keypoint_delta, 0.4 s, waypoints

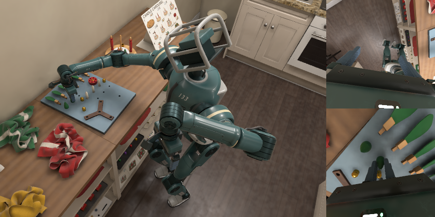R -439 1178 988, -1 100 0, -57 -1 82, 21. L 68 783 436, 0 100 0, -43 0 90, 110. Base. Camera 1232, 6 78 62, 100 -8 0

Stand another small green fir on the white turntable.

R501485501488500516511500483 L500500500 B500500500
